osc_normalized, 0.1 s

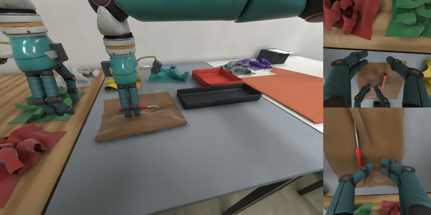R 463 7 42, 0 0 -100, -100 2 0, 13, tips 0 -16 146, 12 15 146, -12 14 147. L 476 162 77, 0 0 -100, 100 0 0, 42, tips 0 30 145, 12 -29 147, -12 -29 147. Base. Head -12 38. Camera 193 -18 247, 77 -17 -61, -21 -98 0

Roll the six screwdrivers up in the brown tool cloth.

[-0.002, 0.004, 0.000, 0.000, 0.000, 0.000, 0.78, 0.000, 0.000, 0.000, 0.000, 0.000, 0.000, 0.000, 0.000, 0.000, 0.000, 0.000, 0.000, 0.000, 0.000, 0.000, 0.33, 0.000, 0.000, 0.000, 0.000, 0.000, 0.000, 0.000, 0.000, 0.000, 0.000, 0.000, 0.000, 0.000, 0.000]
